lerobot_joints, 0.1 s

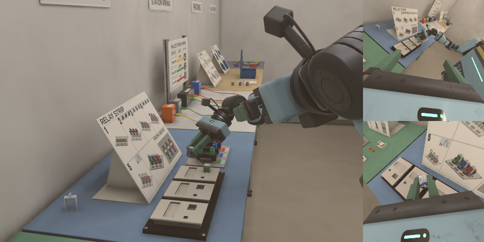R joints 18 57 -6 105 -104 47 -21, 516 -379 139, 71 43 -56, 53 -85 2, 20. L joints 65 49 -19 110 -60 76 -11, 417 180 425, 9 -94 -34, -94 -19 29, 110. Torso joints 506. Base. Camera 565 683 542, -1 -96 -28, -100 2 -3
{"right_j1.pos": 18.3, "right_j2.pos": 57.2, "right_j3.pos": -6.0, "right_j4.pos": 105.4, "right_j5.pos": -103.9, "right_j6.pos": 47.0, "right_j7.pos": -21.5, "right_grip.pos": 18, "left_j1.pos": 64.6, "left_j2.pos": 49.0, "left_j3.pos": -19.0, "left_j4.pos": 110.1, "left_j5.pos": -60.5, "left_j6.pos": 76.4, "left_j7.pos": -11.3, "left_grip.pos": 100, "t1.pos": 506.1, "forward.pos": 0.0, "left.pos": 0.0, "turn_left.pos": 0.0}

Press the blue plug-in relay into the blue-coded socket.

{"right_j1.pos": 9.7, "right_j2.pos": 60.2, "right_j3.pos": 1.4, "right_j4.pos": 105.1, "right_j5.pos": -106.6, "right_j6.pos": 42.6, "right_j7.pos": -14.8, "right_grip.pos": 0, "left_j1.pos": 64.6, "left_j2.pos": 49.0, "left_j3.pos": -19.0, "left_j4.pos": 110.0, "left_j5.pos": -60.5, "left_j6.pos": 76.4, "left_j7.pos": -11.3, "left_grip.pos": 100, "t1.pos": 506.1, "forward.pos": 0.1, "left.pos": -0.1, "turn_left.pos": 0.0}
